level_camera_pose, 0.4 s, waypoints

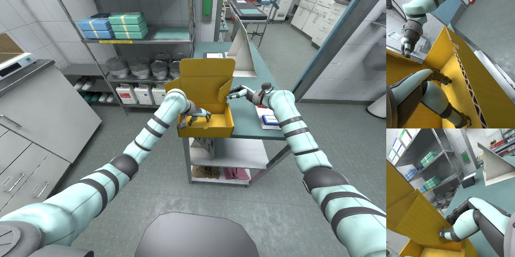R 146 355 479, -97 26 2, 4 8 100, 11, tips 12 19 105, 17 41 105, 4 44 106. L 23 470 417, -3 98 21, -95 3 -30, 81, tips 13 9 102, 18 -82 106, 3 -89 106. Base. Camera 1344, -1 78 63, 100 2 0
R536589370403526502504508600011t500500500i500500500m500500500 L506618354497598521405503470081t500500500i500500500m500500500 B500500500

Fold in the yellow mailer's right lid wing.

R554589365406534498499503600039t501488499i500523500m500516499 L505620355495598520405502470067t503497500i500508502
